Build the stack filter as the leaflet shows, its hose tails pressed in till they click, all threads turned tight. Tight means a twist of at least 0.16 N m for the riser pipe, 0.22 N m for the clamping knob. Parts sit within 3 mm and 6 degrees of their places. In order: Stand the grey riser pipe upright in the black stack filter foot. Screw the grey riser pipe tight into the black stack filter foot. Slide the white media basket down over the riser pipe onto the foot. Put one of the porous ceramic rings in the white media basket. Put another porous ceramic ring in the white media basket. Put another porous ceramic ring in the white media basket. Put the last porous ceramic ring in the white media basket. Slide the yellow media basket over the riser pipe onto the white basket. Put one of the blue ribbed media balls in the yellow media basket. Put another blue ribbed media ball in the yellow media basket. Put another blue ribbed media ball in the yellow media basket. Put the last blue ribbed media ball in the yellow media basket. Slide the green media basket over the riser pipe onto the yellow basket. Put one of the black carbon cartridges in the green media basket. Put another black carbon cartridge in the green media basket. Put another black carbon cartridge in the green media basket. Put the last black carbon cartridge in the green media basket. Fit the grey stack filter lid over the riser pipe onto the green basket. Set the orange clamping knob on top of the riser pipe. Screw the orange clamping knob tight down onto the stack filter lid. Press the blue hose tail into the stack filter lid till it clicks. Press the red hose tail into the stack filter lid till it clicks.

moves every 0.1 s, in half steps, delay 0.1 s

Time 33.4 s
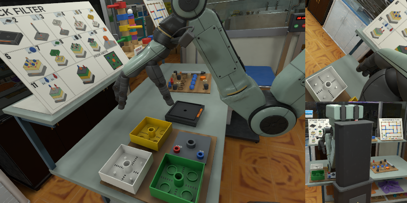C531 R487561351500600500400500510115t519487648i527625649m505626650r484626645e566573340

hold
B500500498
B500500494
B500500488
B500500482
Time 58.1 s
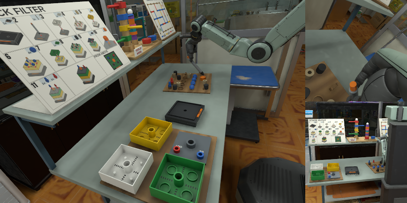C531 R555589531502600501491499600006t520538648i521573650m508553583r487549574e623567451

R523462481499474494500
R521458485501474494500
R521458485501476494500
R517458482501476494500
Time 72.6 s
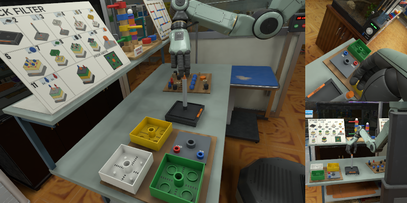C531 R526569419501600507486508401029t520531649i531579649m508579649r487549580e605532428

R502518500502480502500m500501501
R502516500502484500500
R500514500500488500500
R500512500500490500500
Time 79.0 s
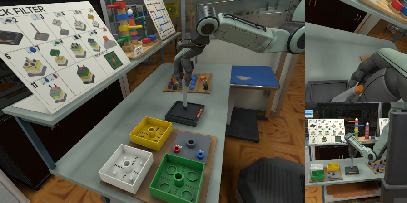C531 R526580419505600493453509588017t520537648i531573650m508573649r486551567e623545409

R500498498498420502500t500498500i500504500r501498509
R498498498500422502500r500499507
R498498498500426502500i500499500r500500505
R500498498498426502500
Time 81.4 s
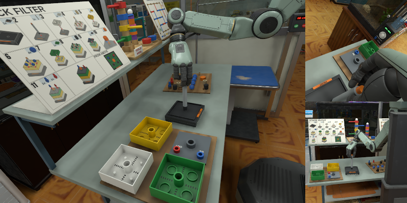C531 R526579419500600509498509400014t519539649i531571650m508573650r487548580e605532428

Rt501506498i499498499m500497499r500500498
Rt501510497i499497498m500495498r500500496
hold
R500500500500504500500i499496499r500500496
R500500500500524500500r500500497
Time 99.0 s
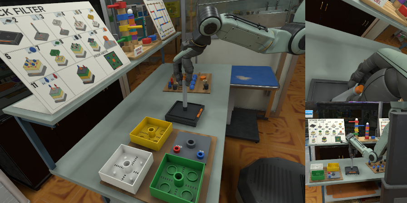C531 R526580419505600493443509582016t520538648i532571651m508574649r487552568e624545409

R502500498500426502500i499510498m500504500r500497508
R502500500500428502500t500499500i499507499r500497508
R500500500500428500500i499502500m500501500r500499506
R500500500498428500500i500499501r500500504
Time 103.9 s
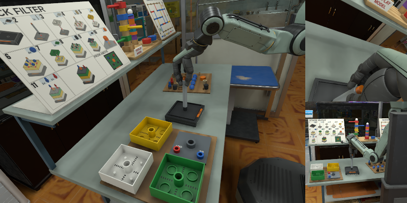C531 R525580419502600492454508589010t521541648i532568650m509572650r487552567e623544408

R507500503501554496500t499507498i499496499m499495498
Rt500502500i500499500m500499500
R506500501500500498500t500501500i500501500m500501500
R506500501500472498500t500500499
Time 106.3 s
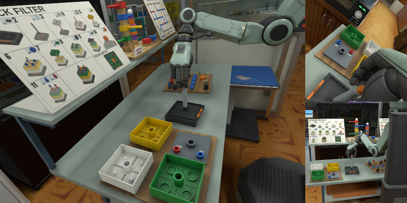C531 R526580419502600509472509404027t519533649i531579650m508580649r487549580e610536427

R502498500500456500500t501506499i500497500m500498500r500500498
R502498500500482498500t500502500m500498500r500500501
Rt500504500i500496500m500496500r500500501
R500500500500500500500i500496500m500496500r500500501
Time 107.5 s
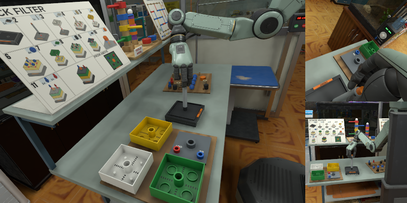C531 R526580419500600509499509400015t520538649i531567650m509575650r487549580e605532428

Rt500506499i499498499m499497499r500500496
hold
R500500500500516500500t500505499i500497499r500500496
R500500500500538500500t501506498i499496498m500497499r500500497
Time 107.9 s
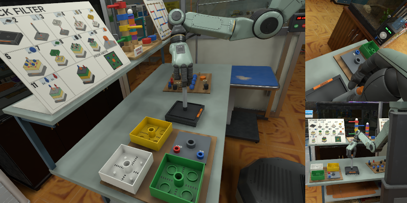C531 R526580419500600509498509400012t520540648i531568650m508574649r487549577e605532428

R498500500500560500500t501508498r500500497
R498500500500576500500i499496499m500496499r500500497
R500500500500584502500t502509497i499495498m500495498r500501497
R500500500500582502500t502510497i499494498m500494498r500501497
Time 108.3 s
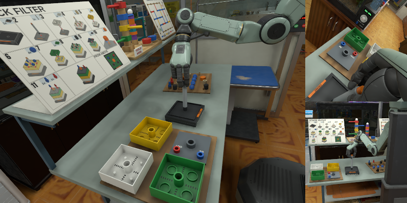C531 R526580419504600508458509410011t519541648i531568650m508574649r487549573e614539426

R498500502500578500500r500501497
R498500502500576500500r500501497
R500500502500576502500
R501498504500572502500r500501498
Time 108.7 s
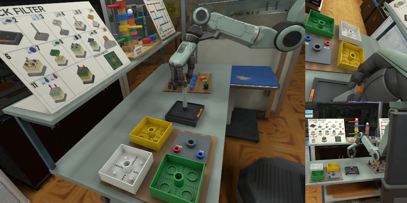C531 R526581419508600505414509450010t519541648i531567650m508574649r487550569e626546422

R501500504500572500500i498494498r500501499
R501500504500570500500
R503500504500570500500
R503500504500570500500
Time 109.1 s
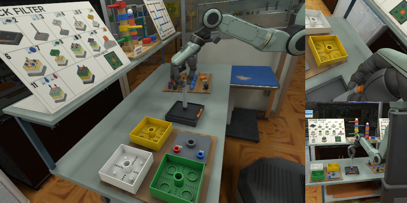C531 R526581419508600500400508502010t520541648i531568650m508574649r487551567e633549417

R503500505502572498500
R503500505502572498500
R503502504502572498500
R505502503500574498500
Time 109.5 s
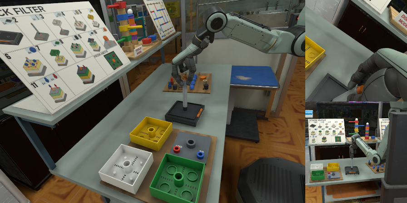C531 R526580419506600495420508559010t520541648i531568650m508573649r487551567e630548412

R505502503500578498500
R505502503501578496500
R507502503501570496500
R507502503500558498500
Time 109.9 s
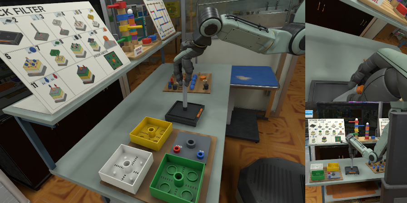C531 R525580419502600492458508591010t520541648i531568650m508573649r487551567e623545408

R509500502500534498500
R509500502
R509500502499502496500
Rt499510497
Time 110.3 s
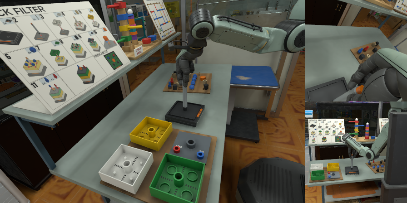C531 R525580419499600492485508599010t521541648i531568650m508573649r487551567e618542407

R502498500500500500500
hold
R504498501
hold
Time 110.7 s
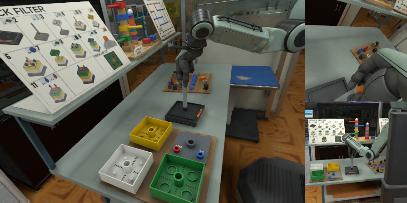C531 R525580419499600492485507599010t520541648i530567650m508573649r487551567e618542406

R502498502500500500500
hold
hold
hold
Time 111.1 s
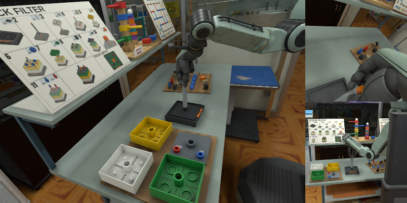C531 R525580419498600493485507599010t520541648i530567650m508573649r487551567e618542406

R500500502500500500500
hold
R502498500
hold
hold
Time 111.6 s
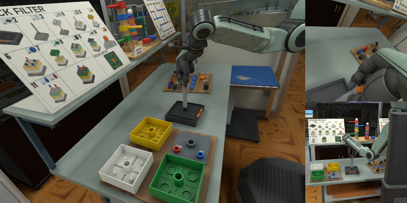C531 R525580419497600493486507599010t519540648i530567650m508573649r487551567e618542406

R506500501499498496500t500506499i500497499m500497499
R509500502498492492500t500501500i500499500m500499500
R509500502499472494500t500499500i500501500m500501500
R509500502499452496500
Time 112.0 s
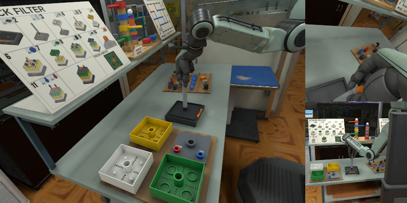C531 R525580419501600492481508598012t520539649i531568650m508573650r487551567e618542407

R509500502500436498500t499499500i499501500m500502500
R506502501500424500500m500502500
R504502499500422500500t499496499i499502499m500505500
R504502499500424500500t499494500i499508499m500505500r500498505
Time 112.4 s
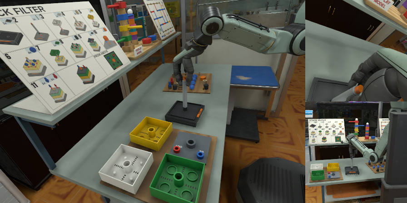C531 R526580419505600494436508577016t520538649i531572651m508575649r487551567e626546410

R502502500500426500500t500495500i499509498r500497508
R502500498500426500500t500498501i500508499r500498509
R502500498500428500500i501502500r500499507
R500500498500428500500i501499501
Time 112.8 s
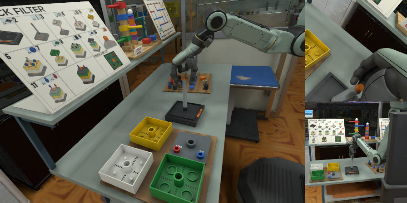C531 R526580419508600498405509531029t519533649i530581649m508579649r487548576e633549414

R500500500498428500500r500500503
R500500500498430500500
R500500500500430500500i500499500
R500500500500428500500
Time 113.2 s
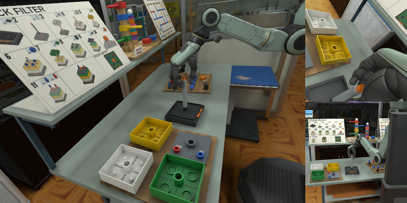C531 R526581419508600503403509479027t519533649i531580650m508579649r487548580e632549418

R500500500498426500500
R500500500498424498500
R500500500500422498500
R500500500500420498500
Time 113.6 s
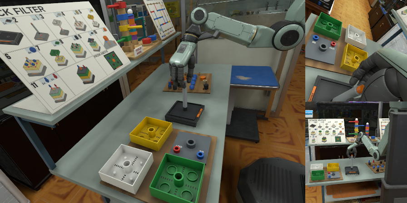C531 R526581419506600507430509429027t519533649i531579650m508579649r487548580e623545423

R502500500500416498500
R502500500500420500500t500504499i500497500m500498500
R500500500500432500500t500503499i500499500m500499500
R500498500500452498500t501507498i500498499m500498499r500500498
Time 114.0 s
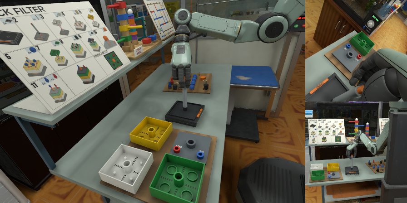C531 R526581419500600509483509402024t519535649i531578650m508579649r487548580e611536427

R500498500500476498500t500502500i500498500m500499500r499500500
Rt500502501i500496501m500496501r500500501
R502500500i500497501m500497501r500500501
Rt500503500i500495500m500496500
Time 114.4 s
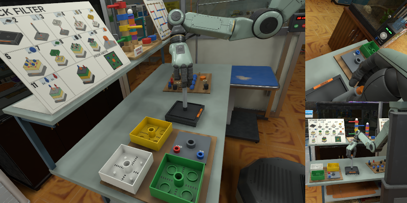C531 R526581419500600509499509400018t520538649i531575650m508576650r486548580e605532428

Rt500505500i500493500m500495500
Rt500505500m500495500
Rt499500500i500493500m500500499
Rt500499499i500493499m500501499
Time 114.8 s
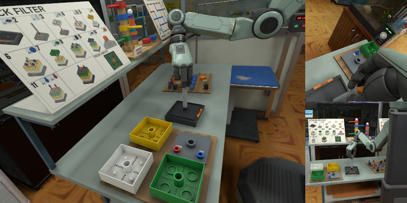C531 R526580419500600509499509400012t520540650i531569651m508573651r487548580e605532428

Rt500507498i499497498m500496498r500500499
Rt501513497i499497498m500493498r500500496
hold
R500500500500512500500r500500496
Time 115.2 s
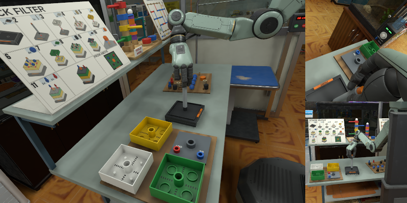C531 R526581419500600509499509400010t520541649i531566650m508573650r487549577e605532428

R500500500500534500500t501510497i499496499m499493498r500500497
R500500500500556500500t501511497r500500497
R500500500500574500500t501512496i499495498m499492497r500501497
R500500500500582502500t501513496i498494498m500491497r500501497
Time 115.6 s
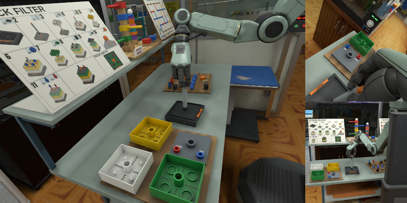C531 R526581419503600509468509406009t520541649i531567650m508573650r487549573e610536427

R498500502500584502500r500501497
R498500502500582500500t501513496r500501497
R500500502500578500500r500501497
R501500504500574502500r500501498
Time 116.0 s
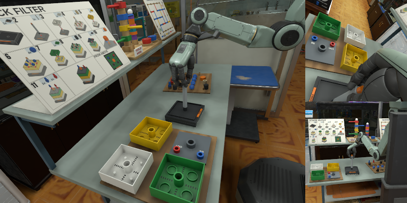C531 R526581419507600505419509442009t520542649i531567650m508573651r486550569e623545423

R501500504502572502500
R501500504502572500500
R501500506500570500500
R503500505500570500500
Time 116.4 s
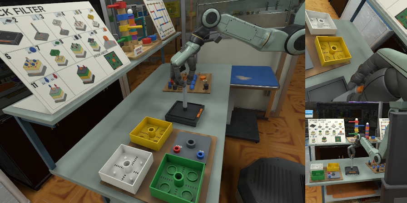C531 R526581418508600500401508493009t520542649i531567650m508574651r486551568e632549418

R503500505502570500500
R503502505502572498500
R503502505502572498500
R505502503502572498500
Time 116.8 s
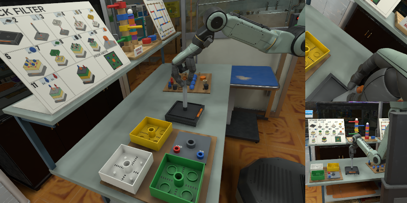C531 R526581419507600496411508545009t520542649i531567650m508573651r486551568e633549414

R505502503502574498500
R505502505500578498500
R507502505500578498500
R507502503501572496500
